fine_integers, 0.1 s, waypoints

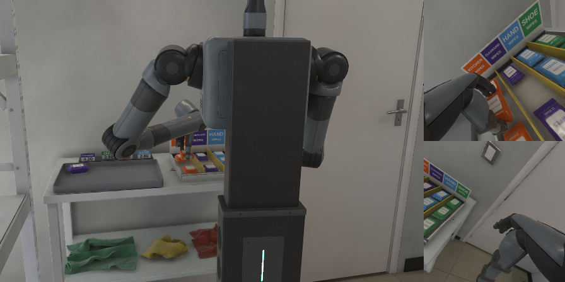R 424 -315 252, 0 0 -100, 100 0 0, 96, tips 17 -13 122, 29 106 123, 6 107 125, -18 107 121. L 514 167 69, -1 0 -100, -99 -11 1, 58, tips 17 -8 124, 27 -82 125, 6 -82 124, -13 -41 65. Base. Camera -1057 233 511, 97 -11 -24, -10 -99 2
42402,-31537,25177,-22211,-22211,5,9600,1685,-1269,12194,2906,10595,12350,560,10699,12462,-1797,10678,12108,51429,16678,6936,23417,-20915,-98,5769,1655,-790,12380,2673,-8175,12461,560,-8245,12441,-1318,-4061,6484,0,0,0

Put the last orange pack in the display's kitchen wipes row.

42400,-31537,25182,-22208,-22214,2,9600,1682,-1267,12194,2905,10594,12350,560,10697,12462,-1797,10676,12109,51354,16628,5125,23414,-20917,-97,5477,1688,-1105,12389,2689,-8036,12452,560,-8103,12420,-1321,-4064,6483,-32,5,-3
